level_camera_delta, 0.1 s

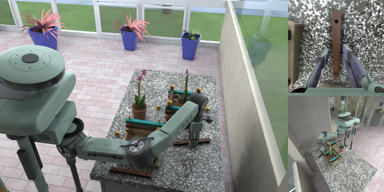R 246 941 909, 0 100 0, 13 0 -99, 35. Base. Camera 967, 0 59 81, 100 0 0

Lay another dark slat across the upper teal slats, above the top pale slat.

R500505500500500500500 B500500500
